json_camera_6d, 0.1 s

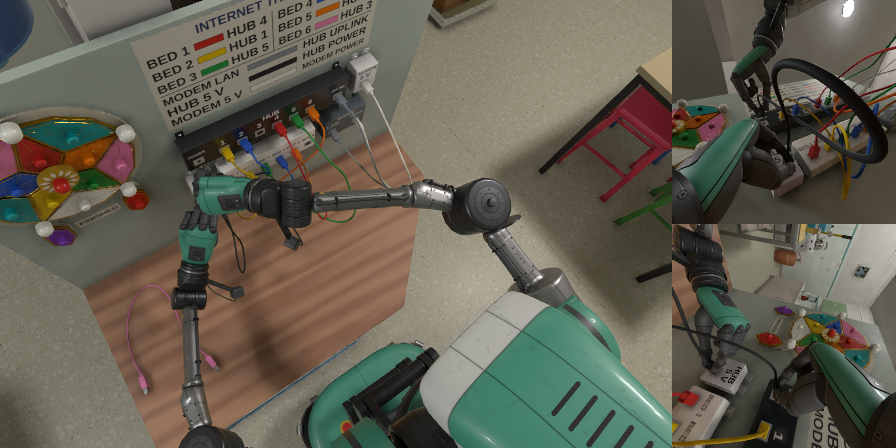R -244 -85 822, -47 -54 70, -87 40 -27, 1, tips 15 34 124, 16 55 126, 7 45 62, -11 43 56, -22 42 51. L -267 -48 952, 8 -90 43, -27 39 88, 0, tips 17 -37 124, 16 -58 125, 6 -45 62, -10 -43 56, -22 -42 50. Base. Camera 1099, 9 -39 -92
{"right": {"position": [-0.244, -0.085, 0.822], "rotation": [0.137, 0.736, 0.663, -0.875, 0.404, -0.268], "gripper": 0.001, "thumb": [0.015, 0.034, 0.124], "index": [0.016, 0.055, 0.126], "middle": [0.007, 0.045, 0.062], "ring": [-0.011, 0.043, 0.056], "little": [-0.022, 0.042, 0.051]}, "left": {"position": [-0.267, -0.048, 0.952], "rotation": [0.959, 0.189, 0.210, -0.270, 0.393, 0.879], "gripper": 0.000, "thumb": [0.017, -0.037, 0.124], "index": [0.016, -0.058, 0.125], "middle": [0.006, -0.045, 0.062], "ring": [-0.010, -0.043, 0.056], "little": [-0.022, -0.042, 0.050]}, "base": [0.000, 0.000, 0.000]}

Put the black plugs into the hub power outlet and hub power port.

{"right": {"position": [-0.245, -0.086, 0.823], "rotation": [0.138, 0.737, 0.661, -0.875, 0.404, -0.268], "gripper": 0.000, "thumb": [0.016, 0.043, 0.121], "index": [0.017, 0.046, 0.123], "middle": [0.007, 0.045, 0.062], "ring": [-0.010, 0.042, 0.056], "little": [-0.022, 0.042, 0.051]}, "left": {"position": [-0.272, -0.052, 0.954], "rotation": [0.952, 0.201, 0.232, -0.297, 0.408, 0.863], "gripper": 0.000, "thumb": [0.017, -0.077, 0.101], "index": [0.025, -0.017, 0.098], "middle": [0.006, -0.045, 0.063], "ring": [-0.010, -0.043, 0.056], "little": [-0.022, -0.041, 0.051]}, "base": [0.000, 0.000, 0.000]}
